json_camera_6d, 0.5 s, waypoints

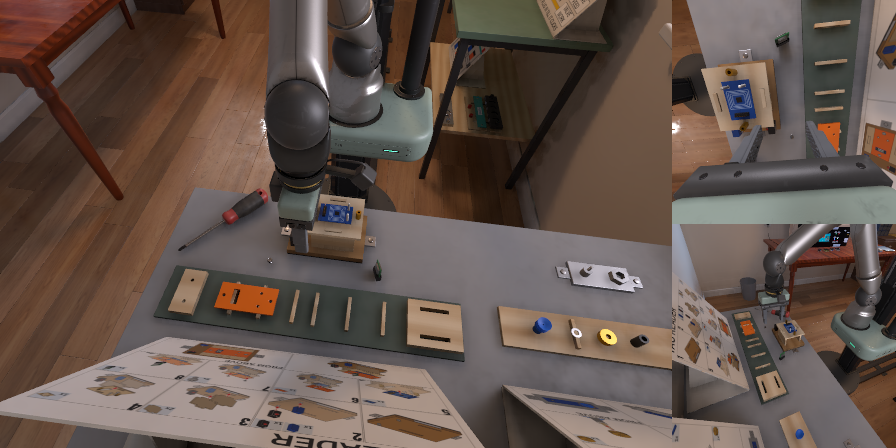R -50 7 601, -2 59 80, -14 79 -59, 62. Camera 1359, 3 -59 -80
{"arm": {"position": [-0.050, 0.007, 0.601], "rotation": [0.990, 0.125, -0.062, -0.138, 0.794, -0.592], "gripper": 0.062}}

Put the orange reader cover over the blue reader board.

{"arm": {"position": [-0.139, 0.088, 0.572], "rotation": [0.990, 0.126, -0.061, -0.138, 0.792, -0.594], "gripper": 0.062}}
